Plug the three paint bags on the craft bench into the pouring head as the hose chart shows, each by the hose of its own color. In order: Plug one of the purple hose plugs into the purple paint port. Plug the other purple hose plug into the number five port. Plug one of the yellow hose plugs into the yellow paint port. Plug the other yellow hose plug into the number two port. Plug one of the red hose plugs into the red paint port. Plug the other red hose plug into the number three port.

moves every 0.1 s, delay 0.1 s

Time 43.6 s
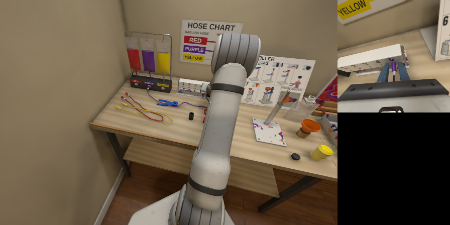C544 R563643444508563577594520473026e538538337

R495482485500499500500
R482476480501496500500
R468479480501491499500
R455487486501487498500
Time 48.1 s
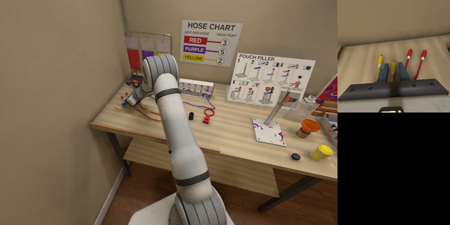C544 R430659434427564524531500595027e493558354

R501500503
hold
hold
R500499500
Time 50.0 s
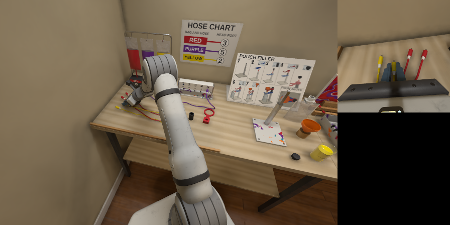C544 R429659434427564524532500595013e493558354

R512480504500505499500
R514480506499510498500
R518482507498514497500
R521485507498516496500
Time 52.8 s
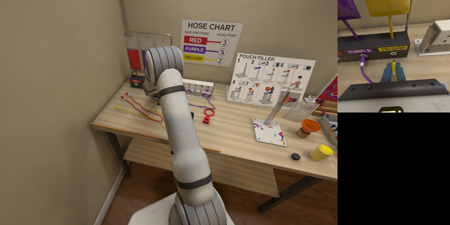C544 R489653457520565573597500474013e496550349

hold
hold
hold
hold
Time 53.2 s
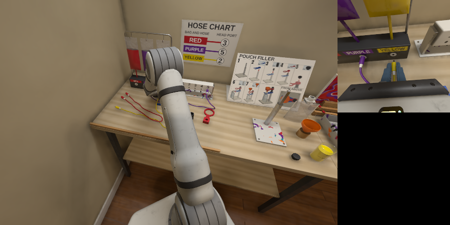C544 R489653457520564574597500474013e496551349

hold
R501499503
R501498506
R502498507
R502498506500500501500
R502499506
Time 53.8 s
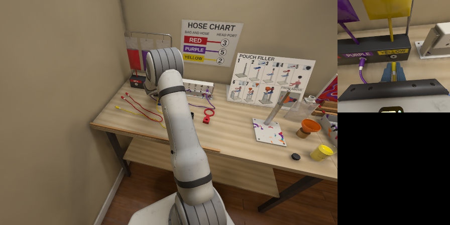C544 R490653460520564574597500474013e497552350

R502500506
R502500506
R502500506
R502499509
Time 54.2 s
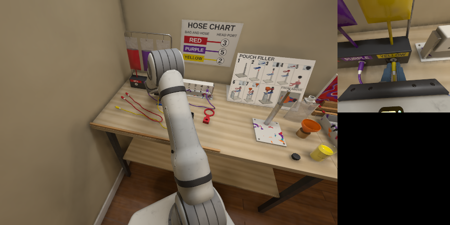C544 R491653462519565574597501474013e497553352

R503501511
R503500510
R503500511
hold
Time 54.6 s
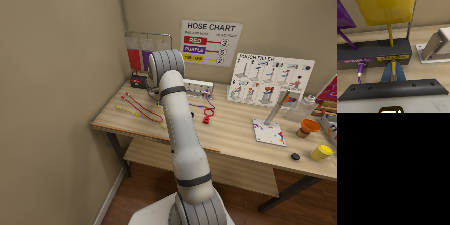C544 R491652464519565573597500474013e498554353

hold
R501500505
R501500502
R500500500
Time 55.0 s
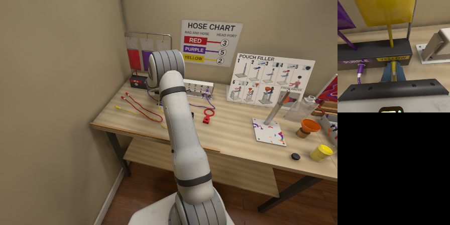C544 R491652464519565573597501474013e498554352

R500500499
hold
hold
R500500499499500500515
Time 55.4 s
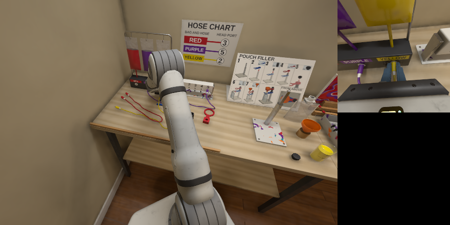C544 R491652464520564574597501474013e498554352

R500500500499500500513
hold
hold
hold
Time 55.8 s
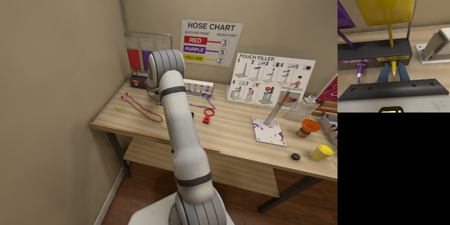C544 R491653464520565574597500474026e498554352

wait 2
R498491493
R495483486
R488479479499495499500
R482480476497489499500
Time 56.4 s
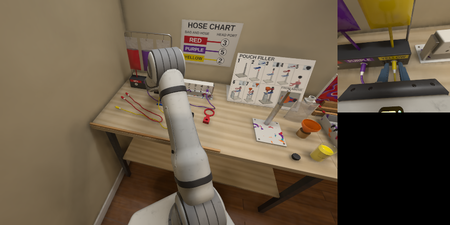C544 R490649461519565574597500474026e497550349

R479484476496485500500
R477489478495484500506
R475494481495483499500
R475496483496483499500
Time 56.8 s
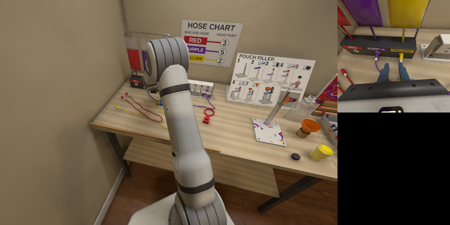C544 R480642450503569572600499497032e498540339

R476498483497482500500
R476499484498482500500
R477499484498483500500
R477499484498482500500
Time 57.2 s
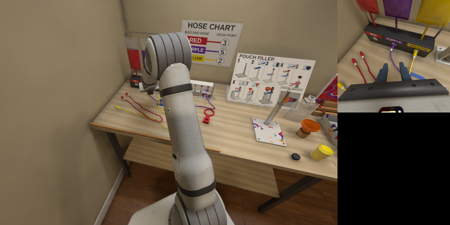C544 R470641444487572568598498521032e499538336

R477499484499482501500
R477499485500482501500
R477498485501482501500
R477497484501483502500
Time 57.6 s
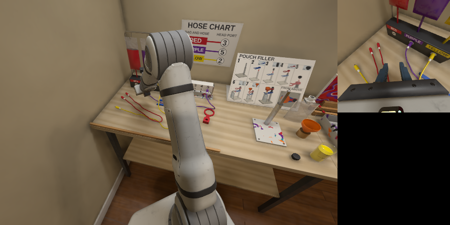C544 R460640437469573561589499546032e499536334

R477498483501483502500
R477498483502482502500
R476499483502482502500
R475500483502483503500
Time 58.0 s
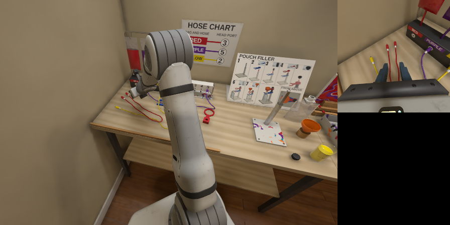C544 R448639429450570551571499570032e499536333

R474503483503483503500
R474506484502483503500
R477512487501485503500
R481517491501488503500
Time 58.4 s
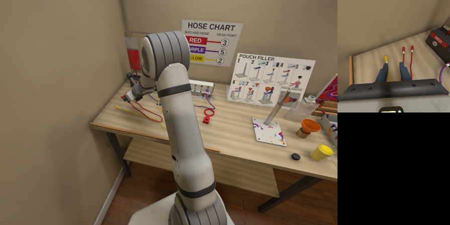C544 R437641422436566539551499586032e496539337

R488519496501492502500
R493517499500496501500
R497510500
hold
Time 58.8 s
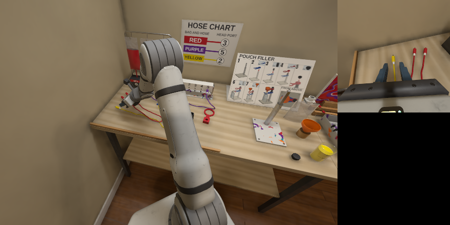C544 R432649421431564533543500590032e494543341

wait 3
R500500500
hold
hold
R493506503
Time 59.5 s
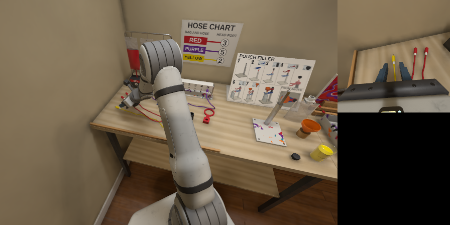C544 R432649421431564533543500590032e494543341

R485512506
R481516507
R483515506
R487512506
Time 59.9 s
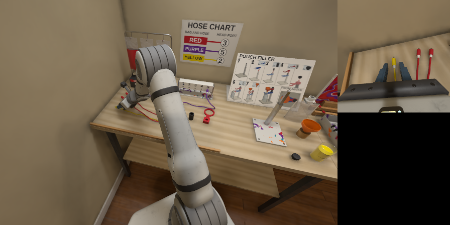C544 R425655424431564533543500590032e489549346

R490510505500500500494
R493507503
R495505502500500500490
R496503502
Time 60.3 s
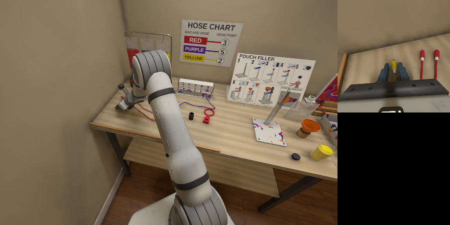C544 R421659426431564532542500591022e487553348

R497502501
R499501500
hold
hold
R500499500500500500478
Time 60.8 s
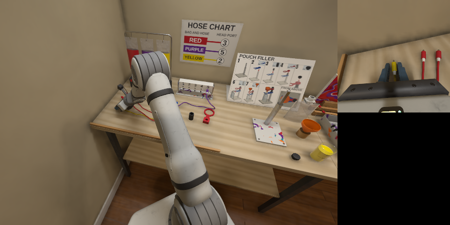C544 R420659426431564532542500591022e486554348

hold
hold
hold
hold
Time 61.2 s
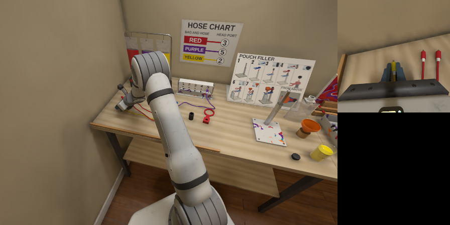C544 R420659426431564532542500591012e486553348

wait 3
R502491499
R503480499
R505469498501502500500
R508463497501505499500
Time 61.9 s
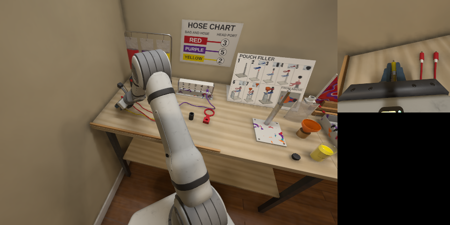C544 R421654426431564533543500590012e488549344

R516458493500507498500
R525456490499510497500
R535463487498513496500
R542473486497515496500
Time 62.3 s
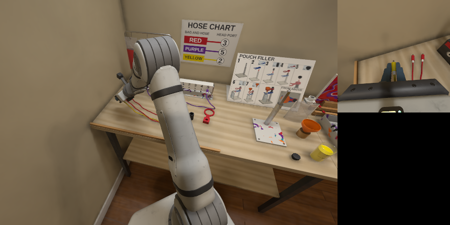C544 R430635422438567541554499584012e495534330

R547484492496516496500
R549493498496517496500
R548501504496518496500
R547506508497518496500
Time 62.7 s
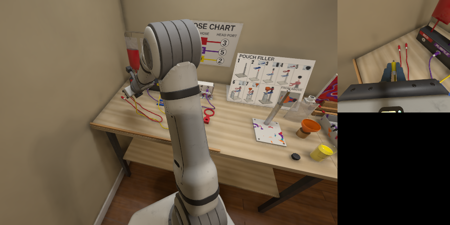C544 R450629419453572551573499568012e502527321

R547509511498519496500
R546509511498519497500
R546509510499519498500
R547509511500519498500
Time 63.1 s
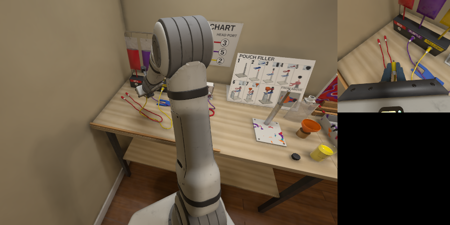C544 R470632423472576559589498546012e506527321

R547509511501519499500
R548509511501519499500
R549509511502518499500
R550509511503518500500
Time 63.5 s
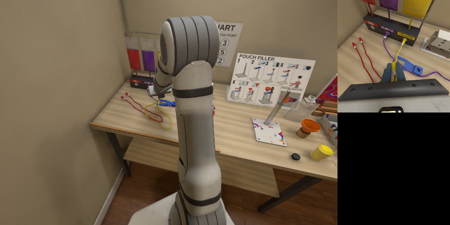C544 R491636428491575565598496519012e510528324

R551509511505518501500
R553508512505518501500
R553508514505517501500
R551508516506516501500
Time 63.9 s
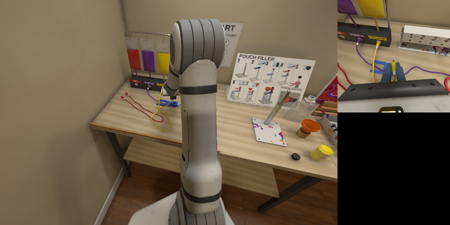C544 R514640433508571570600497492012e515530329

R542508520506513501500
R531506523505510501500
R519504522504506501500
R511502518
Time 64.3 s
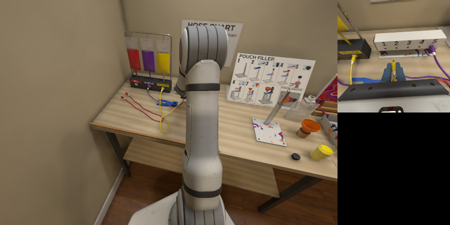C544 R529643440519566573597500475012e518534335

R504501511
hold
hold
hold
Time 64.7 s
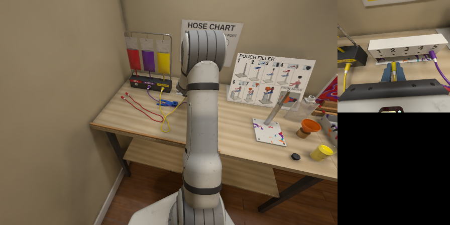C544 R532643445520565573596500474012e519537339

hold
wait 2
R502499502
R503499505501500499500
R503500507
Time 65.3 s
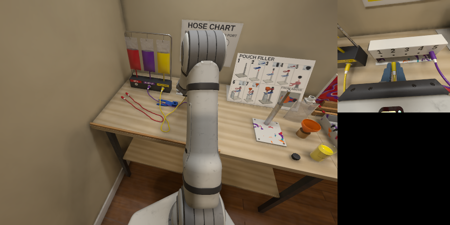C544 R533643446520564574596500474012e519537339

R503500507501500500500
R503499506
R502499505
R501499506
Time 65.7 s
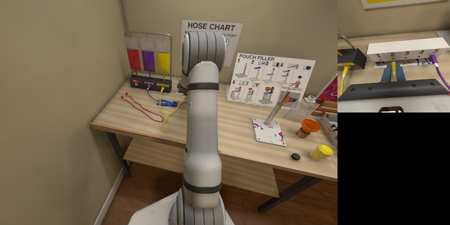C544 R534643449520564574596500474012e520539341

R502500507
R502500507
R503500510
R503500510
